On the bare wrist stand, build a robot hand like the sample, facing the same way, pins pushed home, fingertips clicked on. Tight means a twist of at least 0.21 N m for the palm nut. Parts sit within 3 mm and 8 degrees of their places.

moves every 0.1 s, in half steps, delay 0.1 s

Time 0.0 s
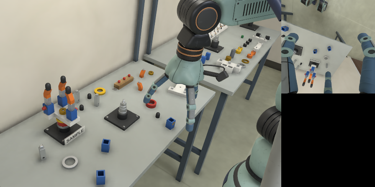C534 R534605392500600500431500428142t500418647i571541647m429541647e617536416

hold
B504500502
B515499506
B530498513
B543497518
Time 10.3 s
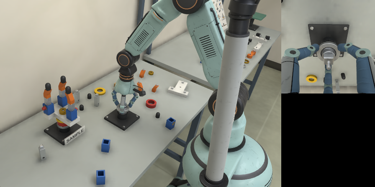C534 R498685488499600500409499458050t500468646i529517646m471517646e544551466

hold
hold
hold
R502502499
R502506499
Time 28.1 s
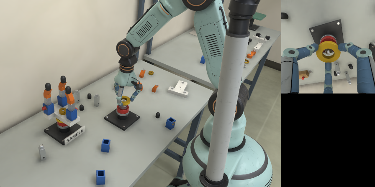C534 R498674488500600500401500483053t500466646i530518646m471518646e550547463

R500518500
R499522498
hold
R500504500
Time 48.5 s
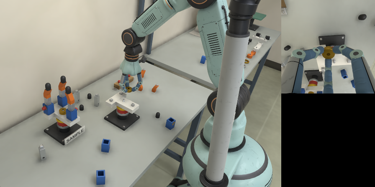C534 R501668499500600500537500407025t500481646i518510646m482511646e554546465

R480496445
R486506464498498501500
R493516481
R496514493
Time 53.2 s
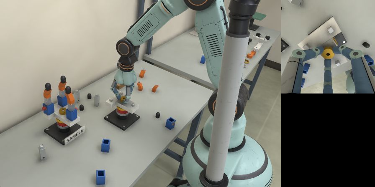C534 R497673488500600500599500484025t500480646i517510646m481510646e551546462

R501500502500486500500t500497500i503501500m498501500
R500502500500476500500t500495500i505502500m496502500
R500502500500442500500t500494500i506502500m496504500
R500500500500404500500
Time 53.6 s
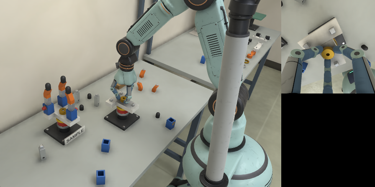C534 R497673489500600500600500494031t500477646i520512646m478511646e550546462

R500498500500390500500m499502500
R500500500500386500500
R500500500500386500500
R500500500500386500500
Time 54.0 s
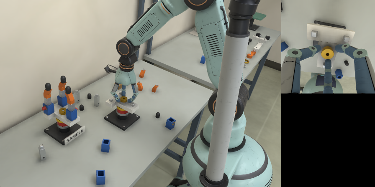C534 R497673489500600500575500566040t500472646i524514646m475514646e551546462

R500500500500384500500
R500500500500386500500
R500500500499386498500
R500500500499386498500
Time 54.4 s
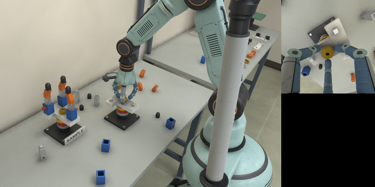C534 R497673489499600500499500600040t500472646i524514646m475514646e551546462

R499500498500386500500
R499500498500386500500
R500500500500386500500
R500500500500386500500
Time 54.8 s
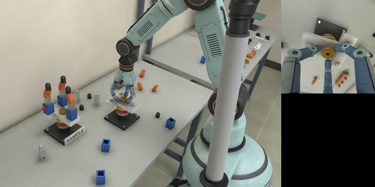C534 R497673488500600500424500565040t500472646i524514646m475514646e550546462

R500500500500386500500
R500500500500386500500
R500500500500384500500
R500500500500384500500
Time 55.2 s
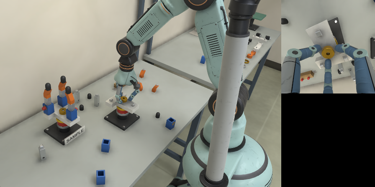C534 R497673488500600500401500484040t500472646i524514646m475514646e551546462

R500500500502386499500
R500500500502388499500
R499500498500388500500
R500500500500386500500
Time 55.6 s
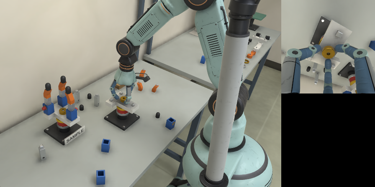C534 R497673488500600500448500415040t500472646i524514646m475514646e551546462

R502500499500384500500
R502500499500386500500
R500500500500386500500
R500500500500394500500
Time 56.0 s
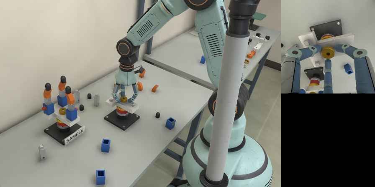C534 R497673488500600500531500405040t500472646i524514646m475514646e551546462

R500500500500434500500
R500500500500476500500
hold
hold
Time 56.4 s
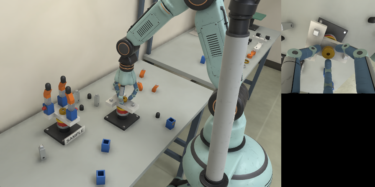C534 R497673488500600500574500432040t500472646i524514646m475514646e551546462

R500500500500504500500t500504500i497498500m504498500
R500500500500506500500
R500500500500510500500t500504500
R500500500500514500500t500504500i497498500m504498500
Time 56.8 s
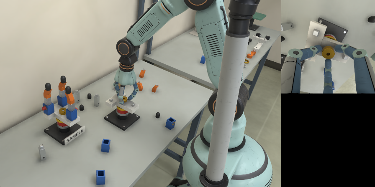C534 R497673488500600500572500431036t500475646i522513646m478513646e551546462

R500500500500520500500t500504500i497498500
R500500500500530500500t500504500i497498500m503498500
R500500500500562500500t500501500i500501500m500499500
R500500500500596500500t500507497i491496496m509494496
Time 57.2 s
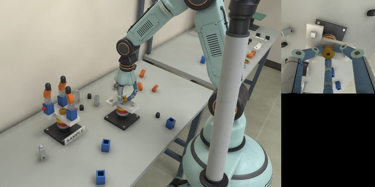C534 R497673488500600500560500420030t500478647i521511646m480512647e551546462

R500500500500610500500t500513494i483491491m517490491
R500500500500612500500t500519490i476487486m523486486
R500500500500612500500
R499500498500612500500i478488487m521487487
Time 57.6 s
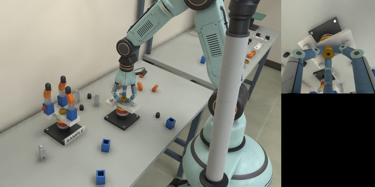C534 R497673488500600500487500401026t500480646i519510645m482511646e551546462

R499500498499612498500
R500500500499612498500
R500500500500612500500
R499498498501614502500
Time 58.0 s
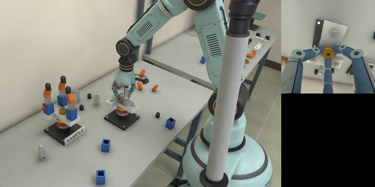C534 R497673488500600500417500444025t500480646i519510645m482510645e550546462

R499500498500614500500
R499500498498612501500
R499498498500614500500
R500500500500614500500
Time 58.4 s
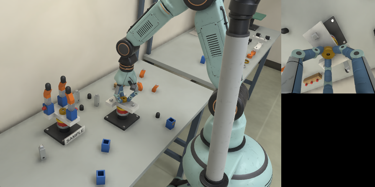C534 R498673488500600500403500525025t500480646i518510645m482510646e550546462

R498500501500612500500
R497498499500612500500
R497500499501612502500
R498500501501614502500
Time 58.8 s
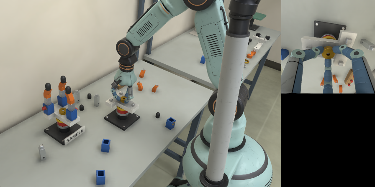C534 R498673488500600500455500589025t500480646i518510645m482510646e550546462

R500498500500614500500
R498500501500612500500
R498500501501612502500
R500498500501612502500
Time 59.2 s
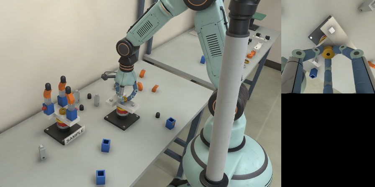C534 R498673488500600500528500596025t500480646i518510645m482510646e550546462

R500500500500612500500
R498500501500614500500
R500500500500614500500
R500500500500604500500
